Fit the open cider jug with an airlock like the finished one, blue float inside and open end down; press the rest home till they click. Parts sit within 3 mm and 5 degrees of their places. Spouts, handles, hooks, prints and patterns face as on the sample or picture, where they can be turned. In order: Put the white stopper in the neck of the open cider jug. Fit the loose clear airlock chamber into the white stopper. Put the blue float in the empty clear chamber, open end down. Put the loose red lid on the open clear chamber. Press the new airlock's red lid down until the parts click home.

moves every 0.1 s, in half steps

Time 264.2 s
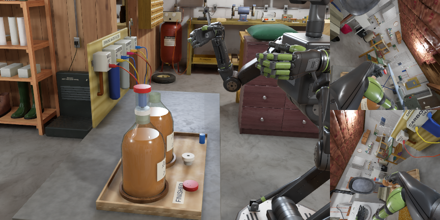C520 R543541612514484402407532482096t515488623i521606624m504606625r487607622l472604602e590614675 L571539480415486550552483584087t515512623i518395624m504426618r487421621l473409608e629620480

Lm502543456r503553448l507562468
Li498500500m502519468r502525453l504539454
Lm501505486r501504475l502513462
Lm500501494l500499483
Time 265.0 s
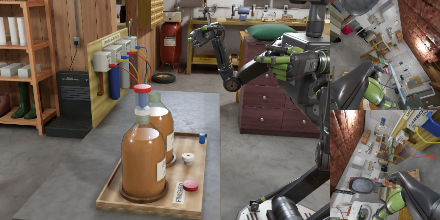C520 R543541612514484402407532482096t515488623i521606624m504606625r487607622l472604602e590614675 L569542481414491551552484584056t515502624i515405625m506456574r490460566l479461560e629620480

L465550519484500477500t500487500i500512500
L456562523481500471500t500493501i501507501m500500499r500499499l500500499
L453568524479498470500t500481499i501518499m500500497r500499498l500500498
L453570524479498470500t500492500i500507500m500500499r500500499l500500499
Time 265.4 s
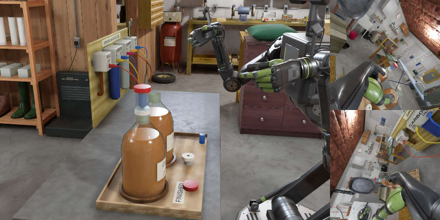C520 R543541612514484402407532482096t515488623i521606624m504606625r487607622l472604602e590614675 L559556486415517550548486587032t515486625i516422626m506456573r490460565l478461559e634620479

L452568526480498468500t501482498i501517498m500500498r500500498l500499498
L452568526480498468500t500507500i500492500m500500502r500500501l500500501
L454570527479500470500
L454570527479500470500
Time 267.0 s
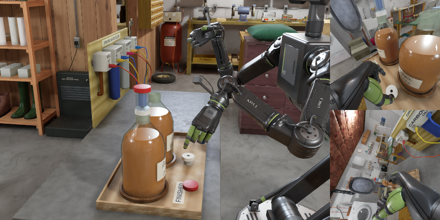C520 R543542613514484402407532482096t515488623i521606624m504606625r487607622l472604602e590614675 L523622509464592516540500592039t515491624i516416625m506456574r490460566l479461559e606606479

L494550508
L500528504
hold
hold
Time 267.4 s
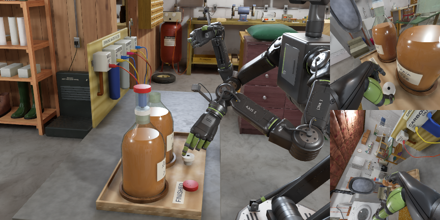C520 R543542613514484402407532482096t515488623i521606624m504606625r487607622l472604602e590614675 L522627510463592516540500592039t515491624i516416625m506456574r490460566l479461559e607609480

hold
hold
L503502499
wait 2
L502502501
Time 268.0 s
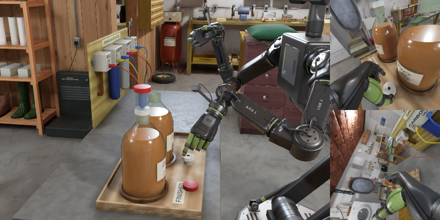C520 R543542613514484402407532482096t515488623i521606624m504606625r487607622l472604602e590614675 L523627510463592516540500592039t515491624i516416625m506456574r490460566l479461559e608609480

L505510504
L505520509e498498499
L503526508
L503528504t500495500i500505500
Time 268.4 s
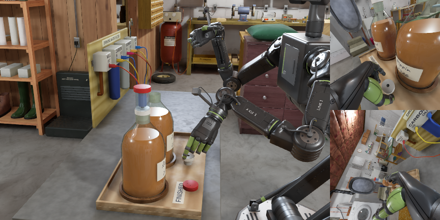C520 R543542613514484402407532482096t515488623i521606624m504606625r487607622l472604602e590614675 L523631511463592516540500592039t515491624i516416625m506456574r490460566l479461559e608610480

L503528504
L502522501t500495500i500505500
L502512501t500496500i500505500
Lt500497500i500505500
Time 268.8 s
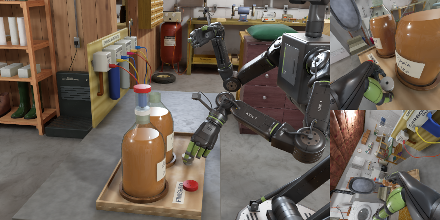C520 R543541613514484402407532482096t515488623i521606624m504606625r487607622l472604602e590614675 L523635511463592516540500592030t515485624i516423625m506456574r490460566l479461559e610611480

Lt500497500i500505500
Lt500496500i500505500
Lt500496500i499504500
Lt500496500i499504500
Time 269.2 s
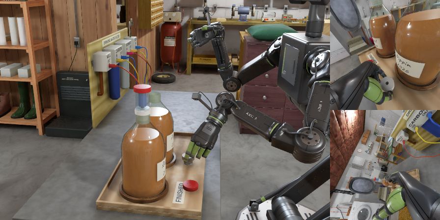C520 R543541613514484402407532482096t515488623i521606624m504606625r487607622l472604602e590614675 L523635511463592516540500592025t515482625i515427625m506456574r490460566l479461559e610611480

Li500504499
Lt500490498i501510498m500500497r500500498l500500498
L500500500t501483496i502516496r500500497
L500490500t501483496i502516496m500500497l501500497
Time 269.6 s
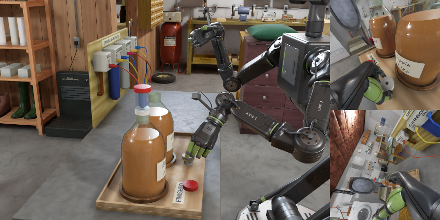C520 R543542613514484402407532482096t515488623i521606624m504606625r487607622l472604602e590614675 L523635511463592516540500592023t515480624i515428625m506456572r490460564l479461558e610611480

L502474501t501482497i502518496m500500497r500500497
L502450501t501483497m500500497r500500497l501499497
L502426501m500500497
L500408504m500500497r500500497l500500498e458462500
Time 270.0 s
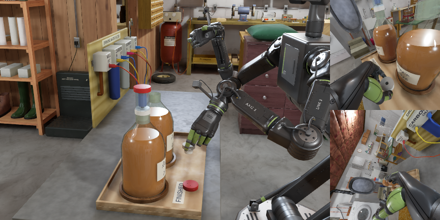C520 R543541612514484402407532482096t515488623i521606624m504606625r487607622l472604602e590614675 L523622511463592516540500592023t515480624i515429625m506456568r490460561l479460555e607609480

L497398505501502498500m500500497l500500498
L493392506m500500497r500499497l500500498
L489394508500504500500
L479396508500506500500m500499497l500499498e441428507
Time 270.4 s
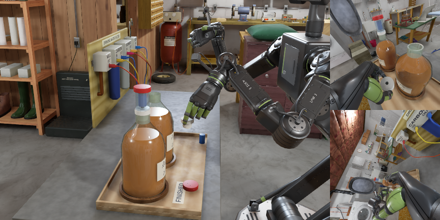C520 R543542613514484402407532482096t515488623i521606624m504606625r487607622l472604602e590614675 L521598513464592517543500590023t515481624i515429625m506456565r490459558l479460552e596600482

L466400506500506500500e445406500
L452406504500504500500r500499499e450398503
L443414504502504501500e455400512
L439426502501504503500e458418524
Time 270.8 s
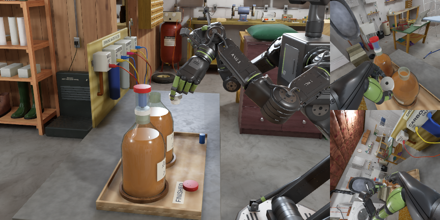C520 R543542613514484402407532482096t515488623i521606624m504606625r487607622l472604602e590614675 L509578514465592518546500589023t515481624i515429625m506455563r490458557l478459551e586580483

L444440502499504502500t500482496r499499499l500499500
L461462503
L479482501499502502500
L491492500
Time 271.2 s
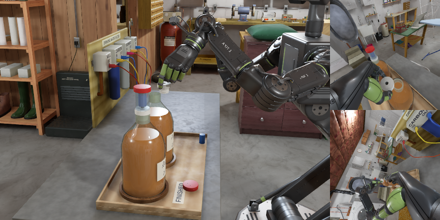C520 R543542613514484402407532482096t515488623i521606624m504606625r487607622l472604602e590614675 L501571514465592518547500588023t514480624i515429625m506455563r490458556l478458551e580573488

L496496500
hold
hold
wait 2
L496502505
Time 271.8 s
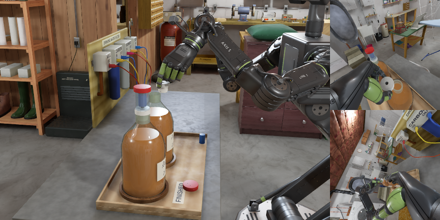C520 R543542613514484402407532482096t515488623i521606624m504606625r487607622l472604602e590614675 L500571514465592519547500588023t514480624i515429625m506455563r490458556l478458551e580572488

L486504511501500503500
L477506516
L475508515499500502500
L481506513499500502500
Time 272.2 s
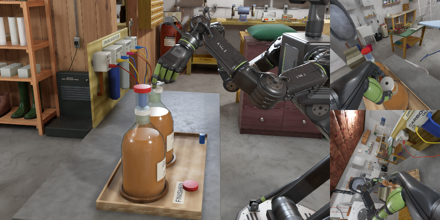C520 R543542613514484402407532482096t515488623i521606624m504606625r487607622l472604602e590614675 L496572517464591519547501588023t514480624i515429625m506455563r490458556l478458551e577572492

L489506510
L495506506
L499508502
L502510501
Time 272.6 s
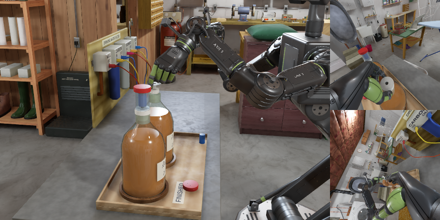C520 R543541613514484402407532482096t515488623i521606624m504606625r487607622l472604602e590614675 L494573518463591519547501588023t514480624i515429625m506455563r490458556l478458551e577573493

L502510501
L503510499
L503512499
L502512501
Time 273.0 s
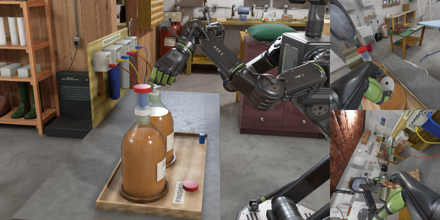C520 R543542613514484402407532482096t515488623i521606624m504606625r487607622l472604602e590614675 L494575518463591519547501588023t514480624i515429625m506455563r490458556l478458551e577574493

L502510501
hold
hold
hold
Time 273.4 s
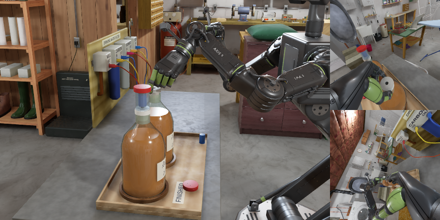C520 R543542613514484402407532482096t515488623i521606624m504606625r487607622l472604602e590614675 L493577518463591519547501588023t514480624i515429625m506455563r490458556l478458551e577575493

L504506502
L504510502t501487497i502513497
L503510499t501496499i501505499
L503504499t500501500i500499500
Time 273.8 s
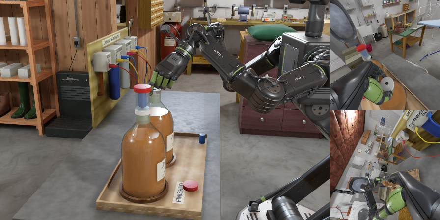C520 R543542613514484402407532482096t515488623i521606624m504606625r487607622l472604602e590614675 L494578518463591519547501588025t514481624i515428625m506455563r490458556l478458551e577576492

L507490499500502500500t500503500i500497500
L513476502500504500500t500501500i500498500
L518466522500506500500t500502500i500497500
L522466548502508501500t500506500i500492500m500501503r500501502l500501501e485472517
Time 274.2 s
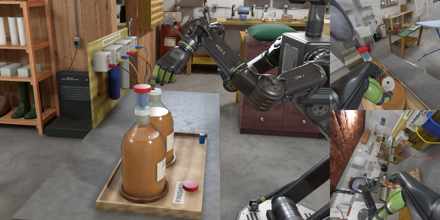C520 R543541612514484402407532482096t515488623i521606624m504606625r487607622l472604602e590614675 L496572521464591520551501586028t514484624i515425625m506455563r490458556l478458551e577574492

L514486578502510501500m500500506r500501504l500500503e478480532
L505514596500510500500t501504500m500500506l501502504e474496545
L497540598500510500500m500500506r500501506l501502506e474508550
L494560588500512500500m500500505
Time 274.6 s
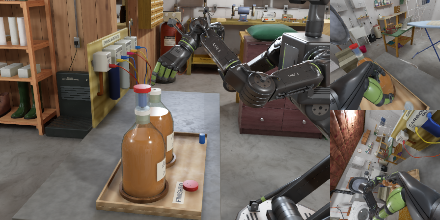C520 R543542613514484402407532482096t515488623i521606624m504606625r487607622l472604602e590614675 L497577541466591523557501582036t515489624i515418625m506456570r490459562l479461556e573574500

L490576573502512501500m500501505r500501505l500501504
L487586560502510501500r500500502
L486594549502510501500r500500502
L485598541502510501500
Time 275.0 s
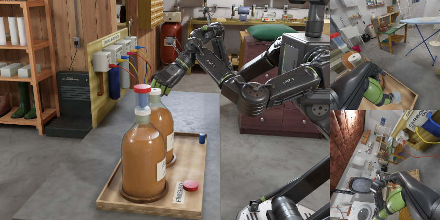C520 R543542613514484402407532482096t515488623i521606624m504606625r487607622l472604602e590614675 L494596554467591527563500577036t515489624i515418625m506457574r490460565l478461559e572584506

L488594530e505534513
L492588521500502500500e506528510
L497564512
L501540503
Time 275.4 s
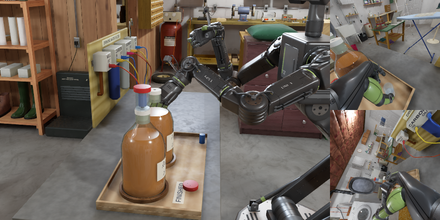C520 R543542613514484402407532482096t515488623i521606624m504606625r487607622l472604602e590614675 L492612558468591528565499576036t515489624i515418625m506457574r490460566l478461559e574592509

L503520499
hold
hold
hold
L503514499
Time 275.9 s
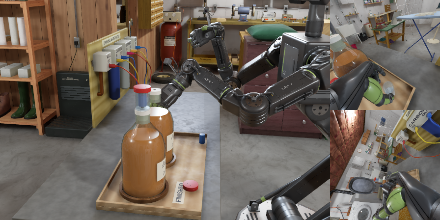C520 R543542613514484402407532482096t515488623i521606624m504606625r487607622l472604602e590614675 L492614558468591528565499576036t515489624i515418625m506457574r490460566l478461559e574593509

L503526499
L503532499
L503532499t500495500i500505500
L503530499
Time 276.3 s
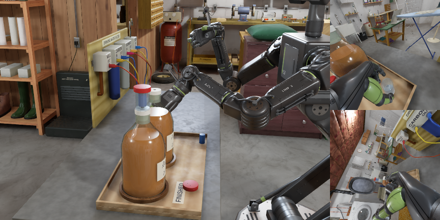C520 R543542613514484402407532482096t515488623i521606624m504606625r487607622l472604602e590614675 L492620558468591528565499576033t515487624i515420625m506457574r490460566l478461559e576596509

L503524499t500495500i500505500
L501514498t500496500i500505500
Lt500496500i500505500
Li500505500
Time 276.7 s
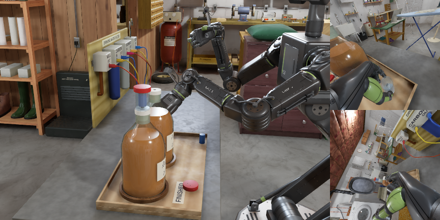C520 R543542613514484402407532482096t515488623i521606624m504606625r487607622l472604602e590614675 L492623557468591528564499576025t515482624i515426625m506457574r490460566l478461559e576598509

Lt500496500i500505500
Lt500496500i500505500
Lt500501500i500501500
Lt500494499i501506499m500500499r500500499
Lt501488498i502513497m500500497r500500497l501499498
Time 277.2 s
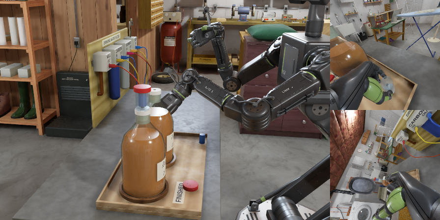C520 R543542613514484402407532482096t515488623i521606624m504606625r487607622l472604602e590614675 L492623558468591528565499576022t515480624i515429625m506457574r490460565l478461559e576598509

L502500501t501482496i502517495l501499497
L502492501i502516496m500500497r500500497
L503478499t501482496i502516496m500500497r500500497l501499498
L504458497m500500497l501499498
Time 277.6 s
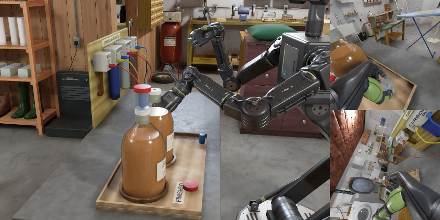C520 R543542613514484402407532482096t515488623i521606624m504606625r487607622l472604602e590614675 L492619558468591528565499576021t515479624i515430625m506457570r490459562l479460556e576597509

L504438495i502517496m500500497r500500497l500500498e485462495
L509420486m500500497l500500498e485454489
L512412475m500500497r500499497l500500498e487450485
L516408466500496500500e492450480
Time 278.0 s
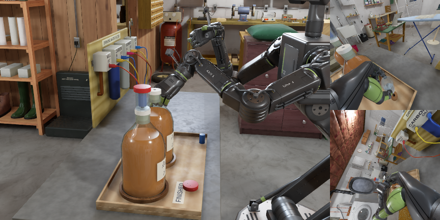C520 R543541613514484402407532482096t515488623i521606624m504606625r487607622l472604602e590614675 L494601554468591528564500577021t515479624i515430625m506457566r490459559l479460553e574589506

L522412459500494500500t502483496m500500497r500499497l500499498e493452481
L522414458500492500500e495452482
L521416455500490500500e494448484
L521418452500490500500m500499499r500499499l500499499
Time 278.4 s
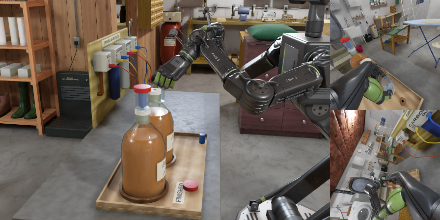C520 R543542613514484402407532482096t515488623i521606624m504606625r487607622l472604602e590614675 L498583544466590525559500581020t515479624i515430625m506457564r490459557l478459552e573580502

L520418448500490500500
L518418444500492500500
L515422441500492500500
L510430436500490500500e509440476
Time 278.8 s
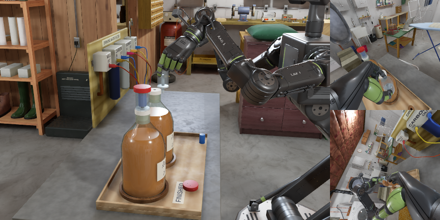C520 R543541613514484402407532482096t515488623i521606624m504606625r487607622l472604602e590614675 L501565532464590523554500584021t515479624i515430625m506456563r490458556l478458551e574571497

Re491488500 L507438430500490500500e519426465
L500454429500492500500e524434463
L497472437500494500500
L495488455500496500500
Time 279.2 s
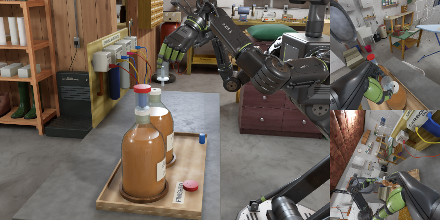C520 R543541613514484402407532482096t515488623i521606624m504606625r487607622l472604602e590614675 L500556517463591521549499587021t515479624i515430625m506456563r490458556l478458551e578560490

L496498476
L499502488499498502500
hold
hold
L502500501
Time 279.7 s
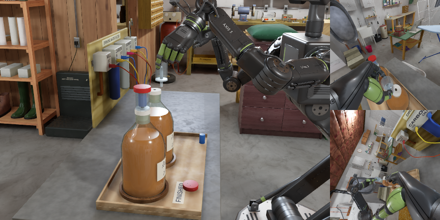C520 R543541613514484402407532482096t515488623i521606624m504606625r487607622l472604602e590614675 L500556515462590521548500588021t515479624i515430625m506456563r490458556l478458551e579560489

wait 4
L504502502
hold
hold
hold
L496504505
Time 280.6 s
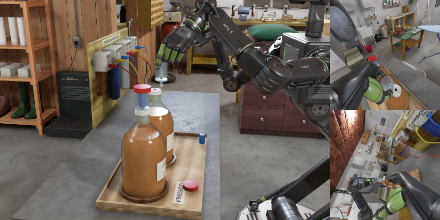C520 R543542613514484402407532482096t515488623i521606624m504606625r487607622l472604602e590614675 L500556515462590521548500588021t515479624i515430625m506456563r490458556l478458551e579560489

L489506508
L483506512499500497500
L481506513
L486506511
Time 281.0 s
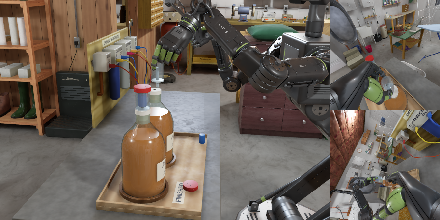C520 R543542613514484402407532482096t515488623i521606624m504606625r487607622l472604602e590614675 L496557517464591520548499588021t515479624i515430625m506456563r490458556l478458551e577560492

L492508507
L496508505
L499508502
L502508501
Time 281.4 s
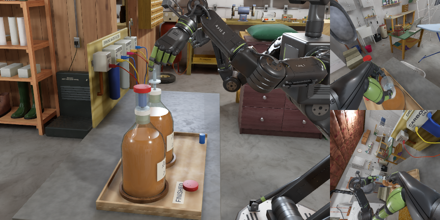C520 R543541613514484402407532482096t515488623i521606624m504606625r487607622l472604602e590614675 L494559518464591520548500588021t515479624i515430625m506456563r490458556l478458551e576560493

L503508499
L503508499
L503508499
L504510502
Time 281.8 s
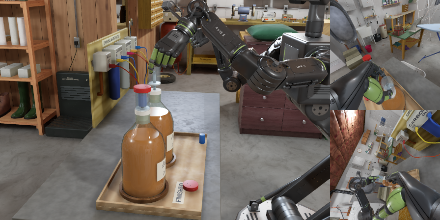C520 R543542613514484402407532482096t515488623i521606624m504606625r487607622l472604602e590614675 L494560518463591520548500588021t515479624i515430625m506456563r490458556l478458551e576561493

L504510502
hold
L502502501
hold
hold
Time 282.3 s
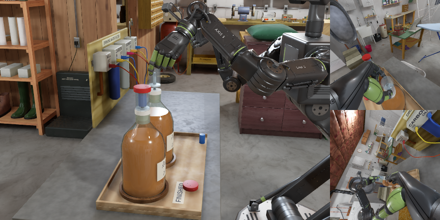C520 R543542613514484402407532482096t515488623i521606624m504606625r487607622l472604602e590614675 L494561518464591520548500588021t515479624i515430625m506456563r490458556l478458551e576562493

L504512502
L504522502t502487498i501513497m500499500r500499500
L503518499t500496499i500504499m500499500r500499500
Lt500501500i500499500m500501500r500501500
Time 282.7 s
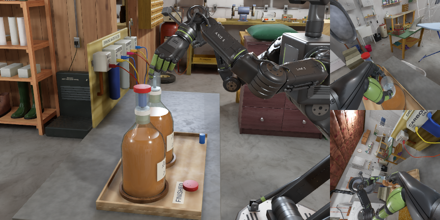C520 R543542613514484402407532482096t515488623i521606624m504606625r487607622l472604602e590614675 L494564518464591520548500588023t516480624i515429625m506455563r490457556l478458551e577564492

L505492498t500503500i501497500m500501500r500501500
L513480495500502500500t500501500i501499500
L532472493500506500500
L551476491498508499500e519482474
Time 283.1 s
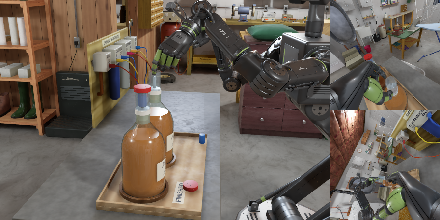C520 R543542613514484402407532482096t515488623i521606624m504606625r487607622l472604602e590614675 L498560517464591521551500586024t515481624i516428625m506456563r490458556l478458551e578563490

L563510499498508499500t500499500i500499500m500500505r500502502l500502503
L569548508498508499500m500501507r500501506l500501503e534518456
L567572523499510497500m500501507r500501506l500501504e538522456
L562576532501510498500m500500506l501502504e534524465
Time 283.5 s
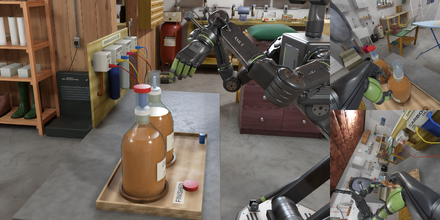C520 R543542612514484402407532482096t515488623i521606624m504606625r487607622l472604602e590614675 L513570519466591522556501583024t516481624i516427625m506457570r490460562l478459555e586566480

L556578540501510498500m500499504r500500502e524528478
L552578545499510497500m500499503r500500502l501501504
L548578549499510497500i499500500m500500502r500500502l500500502
L546574553498510499500r500500502l500500502
